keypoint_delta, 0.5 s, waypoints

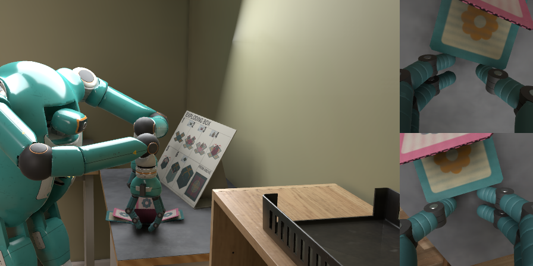R -140 559 1352, 0 100 -1, 99 0 -14, 21, tips 0 -19 145, 12 19 146, -12 19 147. L -172 557 1608, 0 100 0, -93 0 -37, 21, tips 0 19 145, 12 -20 147, -12 -19 147. Base. Camera 593, 1 20 98, 100 -3 0

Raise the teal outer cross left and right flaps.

R499478520494500506503501507t500498501i500500501m500500500 L503478481496500495505500496t500501500i500501500m500500500 B500500500
